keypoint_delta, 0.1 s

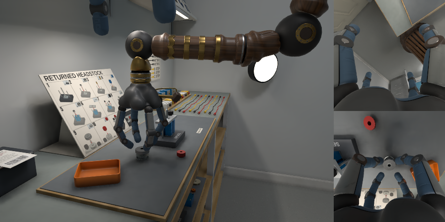R -76 253 676, 0 100 0, -89 0 -45, 54, tips 0 -36 179, 36 0 179, 0 37 179, -37 0 179. L -112 -47 249, 0 100 0, 15 0 99, 195, tips 0 110 179, 110 0 179, 0 -110 179, -110 0 179. Base. Camera 322, 0 23 97, 100 0 0

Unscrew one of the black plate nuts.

R500497500497499498505499502t500500500i500500500m500500500r501500500 L500500500 B500500500
